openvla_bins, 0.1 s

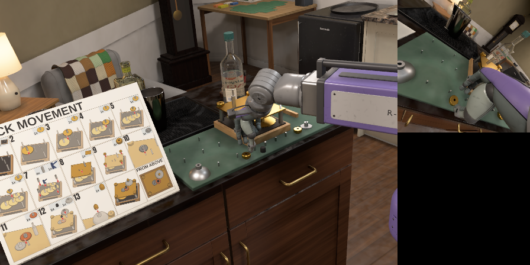R 131 31 1114, 12 88 45, -31 -40 86, 34, tips 15 23 122, 23 72 123, 6 72 123, -8 32 78, -18 32 70. Base. Camera 599, -12 -89 -45

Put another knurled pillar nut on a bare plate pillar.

128 128 128 128 128 128 93 128 128 128 128 128 128 128 128 128 128 128 128 128 128 128 128 128 128
